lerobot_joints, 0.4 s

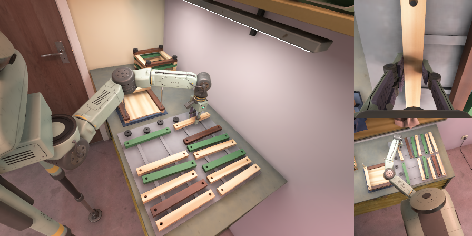R joints -43 104 91 76 -104 -92 -34, 825 48 39, 0 0 -100, 3 -100 0, 29. Torso joints 618. Base. Camera 357 -448 674, 41 59 -69, 87 -49 10
{"j1.pos": -43.2, "j2.pos": 103.9, "j3.pos": 91.1, "j4.pos": 75.7, "j5.pos": -103.9, "j6.pos": -92.4, "j7.pos": -34.3, "grip.pos": 24, "t1.pos": 617.8, "forward.pos": 0.0, "left.pos": 0.0, "turn_left.pos": 0.0}

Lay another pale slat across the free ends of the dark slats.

{"j1.pos": -46.9, "j2.pos": 109.5, "j3.pos": 86.8, "j4.pos": 76.7, "j5.pos": -108.6, "j6.pos": -97.5, "j7.pos": -33.2, "grip.pos": 16, "t1.pos": 617.5, "forward.pos": -0.1, "left.pos": -0.1, "turn_left.pos": 0.0}
